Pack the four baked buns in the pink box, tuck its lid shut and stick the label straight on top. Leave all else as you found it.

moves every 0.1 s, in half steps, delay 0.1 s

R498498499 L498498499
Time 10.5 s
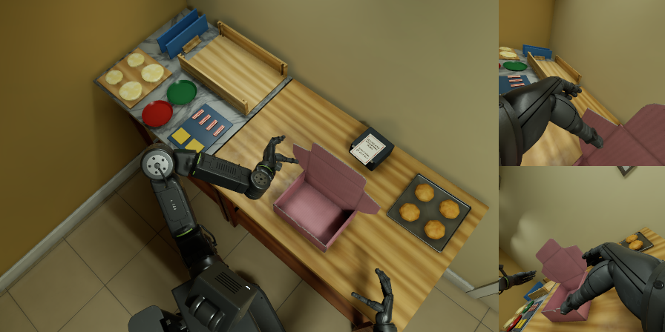C565 R568799297437506577576488564080t513490603i518589604m503590605r489590602l476588586e538849207 L516784403580548537541501409081t513510603i518411604m503410605r489410602l476412586e421739373

R498496499 L498496499
R498490499e500490500 L498488499e502490501
R499478497e500478500 L499478497e502478501
R499464497e500466500 L499464497e504464502
R499452497e500454500 L497454496e502454501
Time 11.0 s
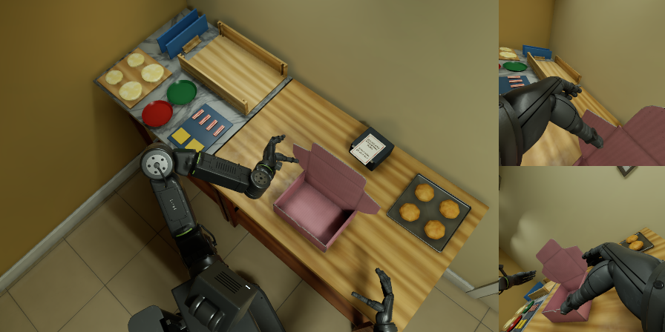C565 R568797297437506577576488564080t513490603i518589604m503590605r489590602l476588586e539848207 L516782403580548537541501409081t513510603i518411604m503410605r489410602l476412586e421738373

R498442499e504446502 L498442499e501446498
R498434499e506440501 L498434499e497442496
R498434499e505440503 L498432499e499442497
R498438499e504442502 L498438499e500442500
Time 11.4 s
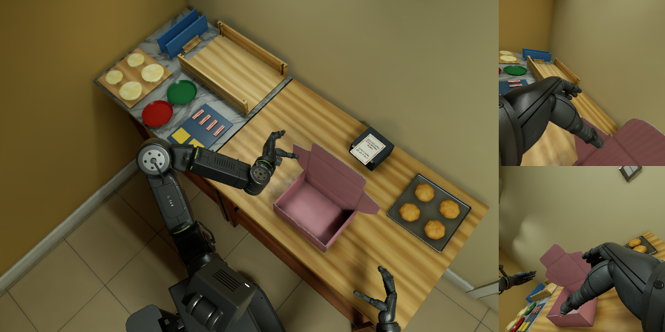C565 R568787297437506577576488564080t513490603i518589604m503590605r489590602l476588586e539837207 L516772403580548537541501409081t513510603i518411604m503410605r489410602l476412586e421728372

R498442499e500444500 L498442499e502444501
R498444499e500444500 L498442499e502444501
R499442497e500444500 L498442499e502444501
R499442497e502444501 L497440496e500442500
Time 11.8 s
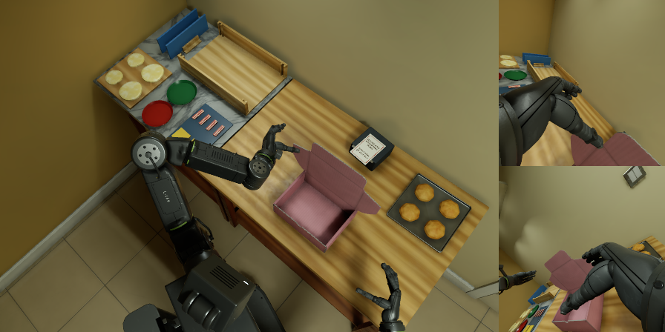C565 R568779297437506577576488564080t513490603i518589604m503590605r489590602l476588586e540830207 L516764403580548537541501409081t513510603i518411604m503410605r489410602l476412586e421721372

R499444497e499446502 L497444496e502444501
R498444499e499444502 L497442496e502444501
R498442499e500444500 L498442499e502442501
R496444498e500444500 L498444499e504444502
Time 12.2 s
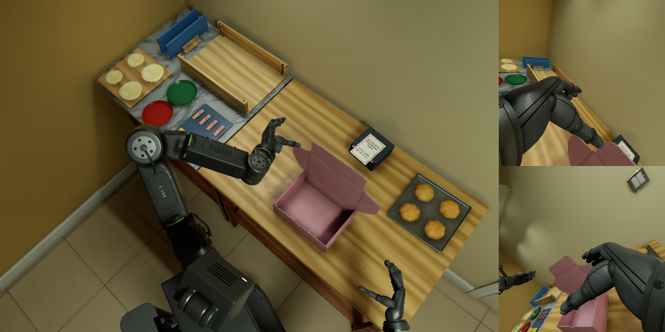C565 R568768297437506577576488564080t513490603i518589604m503590605r489590602l476588586e540818207 L516753402580548537541501409081t513510603i518411604m503410605r489410602l476412586e420709372

R496444498e500444500 L498444499e502444501
R498444499e500446500 L498444499e502444501
R499444497e499446502 L498444499e502444501
R499444497e501444503 L498444499e502444501
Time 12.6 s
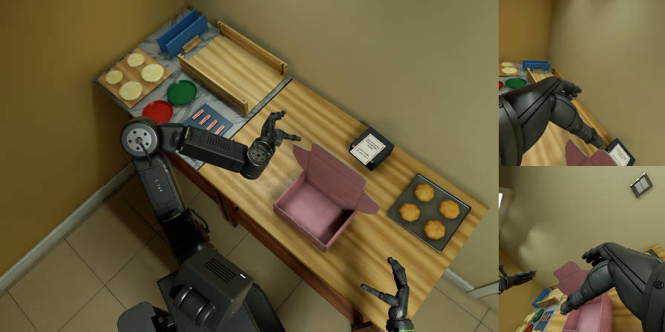C565 R568759297437506577576488564080t513490603i518589604m503590605r489590602l476588586e540809207 L516744403580548537541501409081t513510603i518411604m503410605r489410602l476412586e420700372

R499444497e500444500 L499444497e502444501
R498444499e500446500 L499444497e504444502
R498444499e500444500 L497444496e502444501
R498444499e499446502 L496444498e502444501
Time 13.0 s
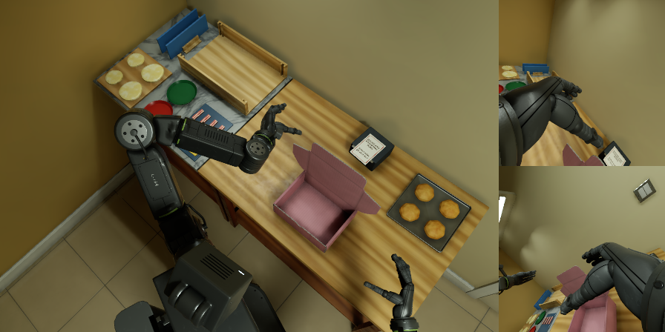C565 R568750297437506577576488564080t513490603i518589604m503590605r489590602l476588586e539800207 L516735403580548537541501409081t513510603i518411604m503410605r489410602l476412586e421691372

R496450498e497448501 L496448498e504446502
R496458498e493452501 L498458499e506450505
R498470499e494464499 L498470499e506462505
R499482497
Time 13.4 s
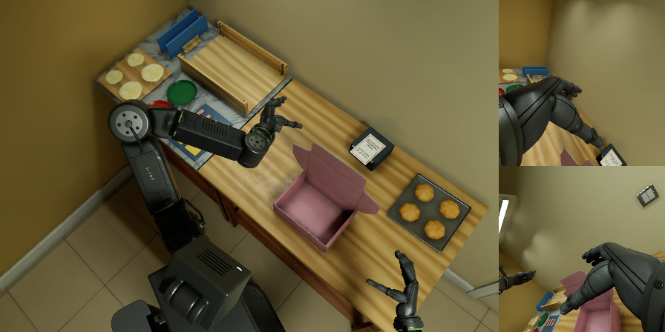C565 R567743297437506577576488564080t513490603i518589604m503590605r489590602l476588586e539794207 L516728403580548537541501409081t513510603i518411604m503410605r489410602l476412586e421684373

hold
hold
hold
hold
L497500501492498494500
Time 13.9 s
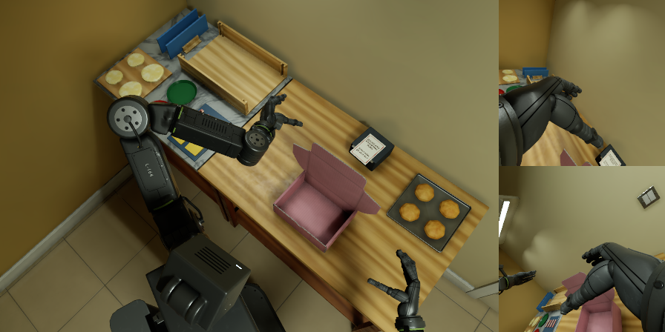C565 R568741297437506577576488564080t513490603i518589604m503590605r489590602l476588586e538791207 L516726403580548537541501409081t513510603i518411604m503410605r489410602l476412586e421682373

L496512509474494481500e488514507
L495526520444486460500e474530516
L494542530410476434500e460548523
L501550534375464406500e449574535
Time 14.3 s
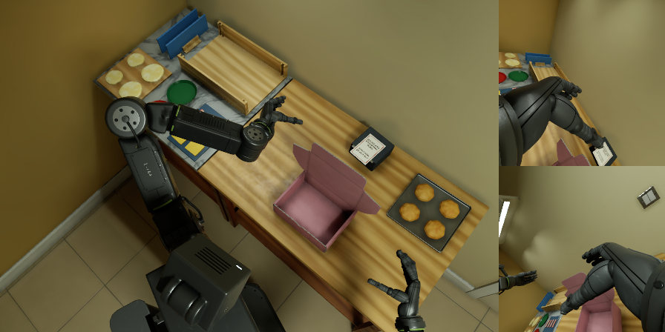C565 R568741297437506577576488564080t513490603i518589604m503590605r489590602l476588586e538791207 L516730405586541531544470415081t513510603i518411604m503410605r489410602l476412586e417686375

L515550534342452381500e446596543
L532538535312440360500e450618547
L548516539286432345500e463634549
L558494555266428336500e480650550
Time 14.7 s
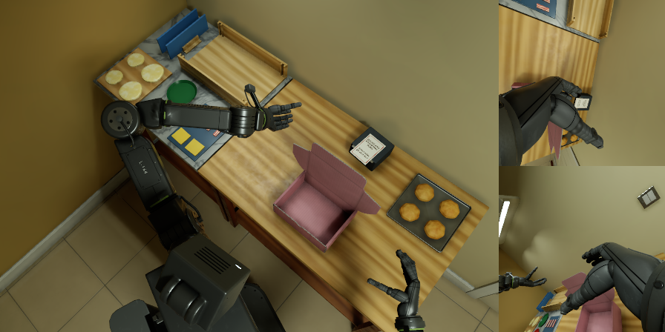C565 R567741297437506577576488564080t513490603i518589604m503590605r489590602l476588586e538791207 L519736411594507534514403481081t513510603i518411604m503410605r489410602l476412586e410698380

L561476576255428332500e501660549
L557474599253432336500e526656548
L550488617258440343500e549650541
L541510627276448352500e568634533
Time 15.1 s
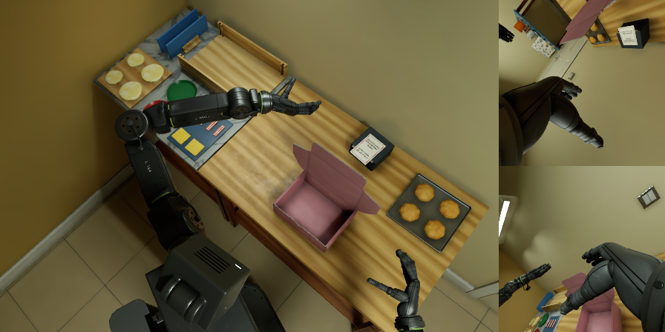C565 R567741297437506577576488564080t513490603i518589604m503590605r489590602l476588586e538791207 L528733424570501571430484569081t513510603i518411604m503410605r489410602l476412586e409723388

L534534623303452366500e575610525
L529552605333458386500e578588518
L524558578367464407500e572566513
L518552555403472431500e563550508
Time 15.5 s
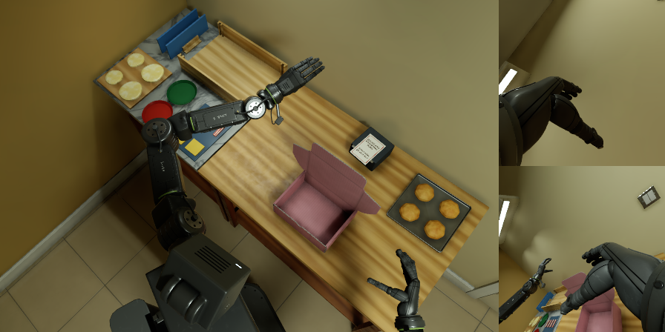C565 R568741297437506577576488564080t513490603i518589604m503590605r489590602l476588586e538791207 L534740446565536567455589496081t513510603i518411604m503410605r489410602l476412586e423744394

L511536532439480457500e540530504
L505518513468488478500
L501506503
hold
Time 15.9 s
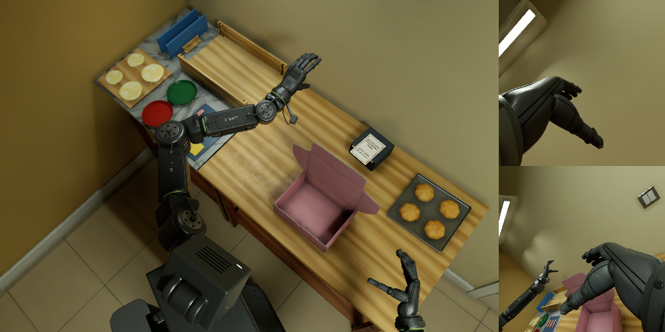C565 R568741297437506577576488564080t513490603i518589604m503590605r489590602l476588586e538791206 L536745450567541562474591468081t513510603i518411604m503410605r489410602l476412586e427748394

hold
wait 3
L498496495
L496496494
hold
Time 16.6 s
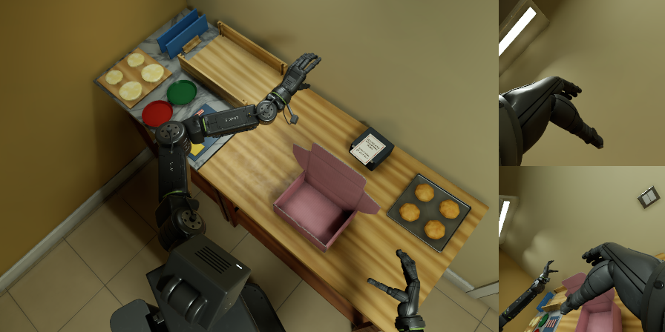C565 R568741297437506577576488564080t513490603i518589604m503590605r489590602l476588586e539791207 L536745450567541562474591468081t513510603i518411604m503410605r489410602l476412586e428748394

hold
hold
hold
Le506522496
L499496497e506540492
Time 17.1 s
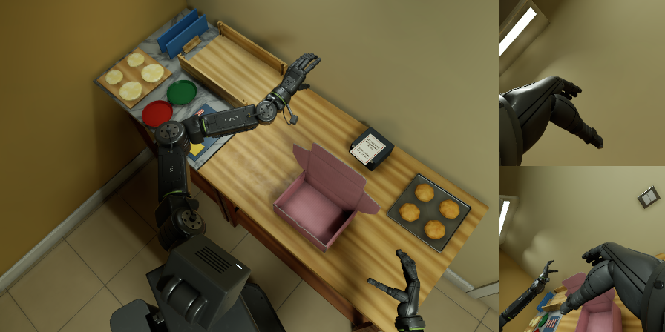C565 R568741297437506577576488564080t513490603i518589604m503590605r489590602l476588586e539791207 L535745450567541562474591468081t513510603i518411604m503410605r489410602l476412586e428748394

Le511558487
L499498497e516574481
Le520580477
Le527584473
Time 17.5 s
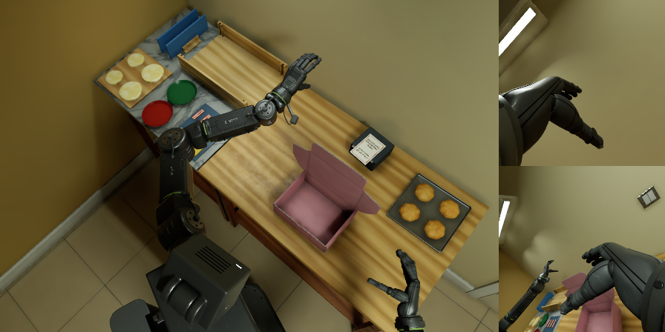C565 R568741297437506577576488564080t513490603i518589604m503590605r489590602l476588586e538791206 L536745449567541562474591468081t513510603i518411604m503410605r489410602l476412586e429755393

Le531582468
L496498498e536580466
Le539574466
hold
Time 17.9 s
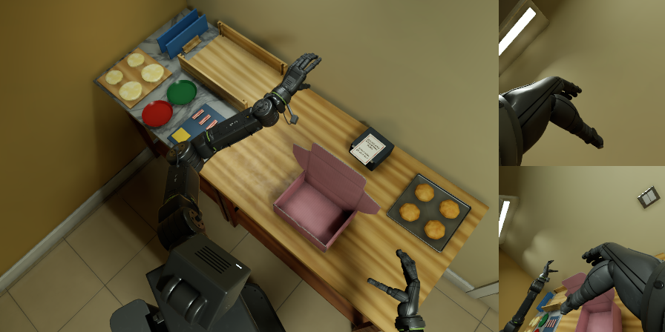C565 R568741297437506577576488564080t513490603i518589604m503590605r489590602l476588586e538791206 L536745449567541562474591468081t513510603i518411604m503410605r489410602l476412586e433768388

Le522532482
hold
hold
hold
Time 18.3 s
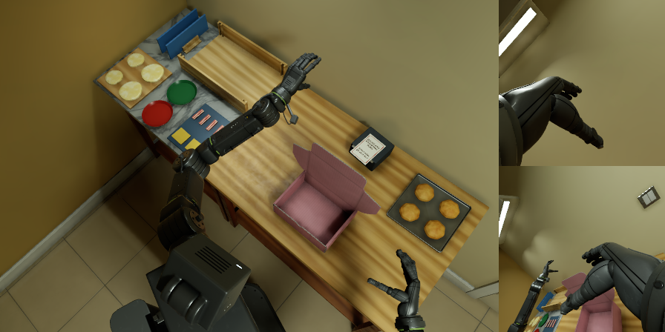C565 R568741297437506577576488564080t513490603i518589604m503590605r489590602l476588586e538791206 L536745450567541562474591468081t513510603i518411604m503410605r489410602l476412586e436775385

hold
hold
R515510492497506501500
R565544467490526502500
R643604416476556504500
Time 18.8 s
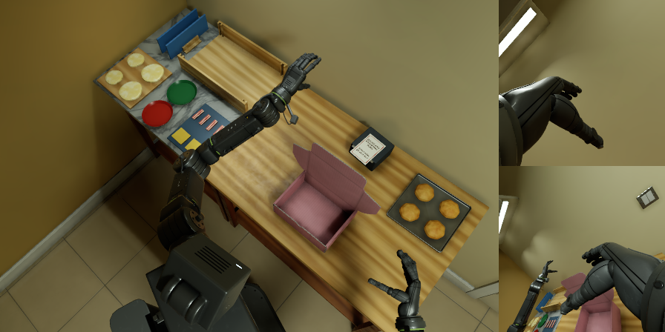C565 R569742296438507578577488562080t513490603i518589604m503590605r489590602l476588586e538791206 L536745450567541562474591468081t513510603i518411604m503410605r489410602l476412586e437775384

R716672334456590503500
R757726231433614501500
R747744133412624493500
R699716072397618488500
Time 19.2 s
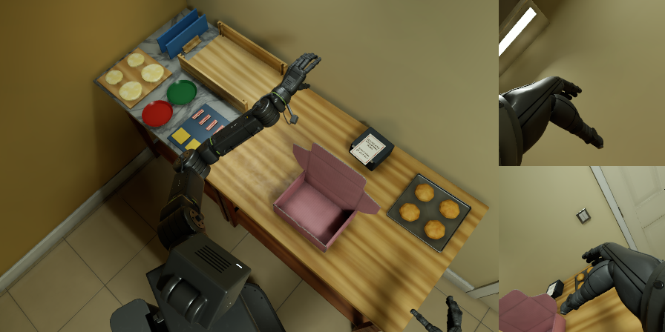C565 R605770270481528594598500520080t513490603i518589604m503590605r489590602l476588586e531790193 L536745450567541562474591468081t513510603i518411604m503410605r489410602l476412586e437775384

R633660069393600486500
R576594132406576488500e459430411
R536544242430550493500e475446441
R514516356
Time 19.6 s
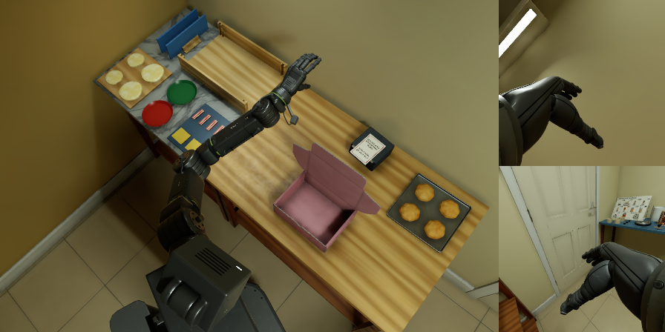C565 R629797204529572564595489469080t513490603i518589604m503590605r489590602l476588586e521780173 L536745449567541562474591468081t513510603i518411604m503410605r489410602l476412586e437775384

hold
hold
hold
R497498496498502499500
